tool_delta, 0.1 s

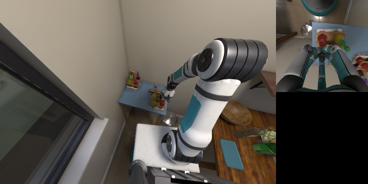R 248 734 421, 0 100 0, -41 0 91, 9, tips 0 -12 146, 12 -4 145, 7 10 146, -8 10 146, -12 -4 146. Base. Camera 945, 0 83 55, 100 0 0

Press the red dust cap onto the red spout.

R501500504500500500491t500511493i484506489m490486489r511485489l517505489 B500500500
